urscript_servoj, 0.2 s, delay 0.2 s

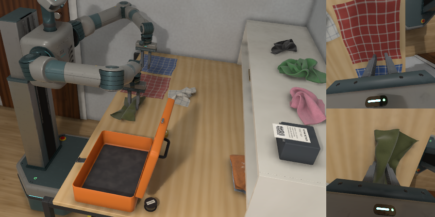R joints 99 16 -108 111 -87 72 3, 506 -6 17, 0 0 -100, -100 0 0, 33. L joints 102 66 -100 122 95 -88 -35, 490 361 91, 0 0 -100, -100 1 0, 30. Torso joints 587. Base. Camera 875 -1472 1068, -11 81 -57, 98 18 6
servoj([1.7316, 0.2822, -1.8930, 1.9376, -1.5263, 1.2581, 0.0561]) # right
rq_move(190) # right
servoj([1.7812, 1.1564, -1.7432, 2.1343, 1.6515, -1.5422, -0.6126]) # left
rq_move(195) # left
set_torso([0.587])
set_base([0.000, 0.000, 0.0000])

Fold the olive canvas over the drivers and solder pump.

servoj([1.7302, 0.2815, -1.8941, 1.9346, -1.5259, 1.2586, 0.0542]) # right
rq_move(212) # right
set_base([0.000, 0.000, -0.0002])
